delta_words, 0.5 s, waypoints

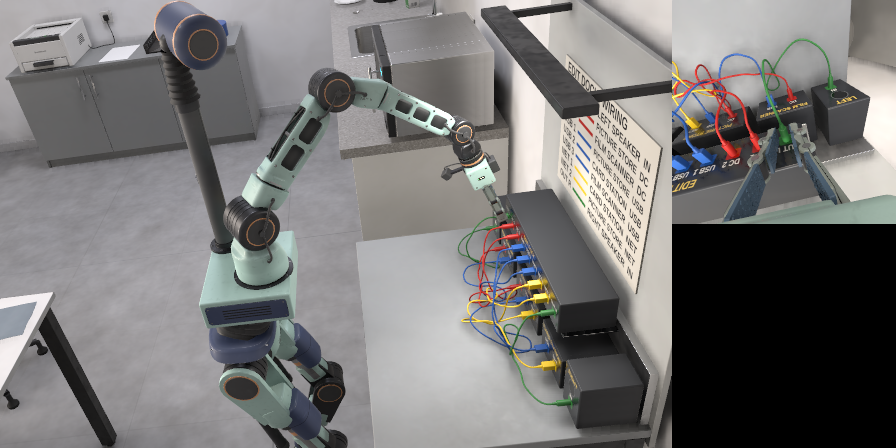R 318 972 1425, 38 93 1, -1 -1 100, 22. Base. Camera 1160, -8 55 83, 99 13 0

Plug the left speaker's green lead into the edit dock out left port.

R left 59 up 63 near 32 tipright 1 open 37 B500500500
